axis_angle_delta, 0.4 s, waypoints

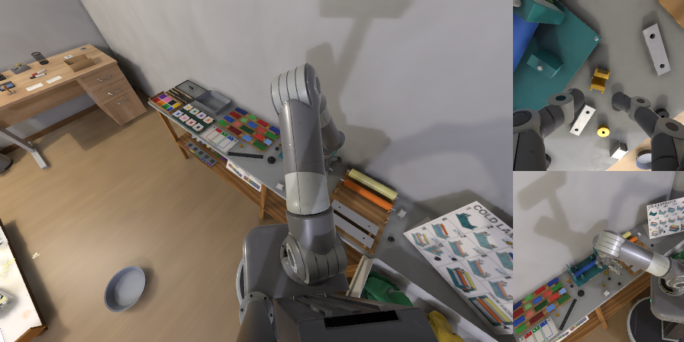R 487 -206 80, 0 1 -100, -99 15 0, 33, tips 0 -30 176, 30 125 157, 0 27 178, -30 124 157. Base. Camera 9 151 897, 54 -5 -84, -8 -100 0

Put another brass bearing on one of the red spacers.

position: -0.2 -0.1 -6.0; rotation: -0.21 0.16 0.97 0.1; gripper: 3.4; thumb: 0.0 0.0 0.0; index: 0.0 0.0 0.0; middle: 0.0 0.1 0.0; ring: 0.0 -0.1 0.0
base: 0.0 0.0 0.0
